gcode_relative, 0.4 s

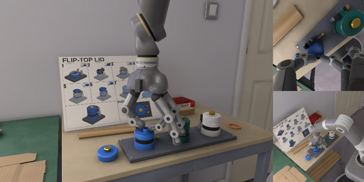R 520 33 75, 0 0 -100, -82 -57 0, 10, tips 0 -18 159, 30 95 175, 0 15 161, -30 95 175. Base. Camera 93 319 303, 84 -50 -22, -51 -86 0

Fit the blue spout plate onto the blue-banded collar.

G91 G1 X0.0 Y0.0 Z0.3 A0.0 B0.0 C0.0 S19.5
M100 (thumb) 0.0 -5.1 0.4
M100 (index) 0.0 10.4 -4.9
M100 (middle) 0.0 6.3 0.8
M100 (ring) 0.0 10.8 -5.7
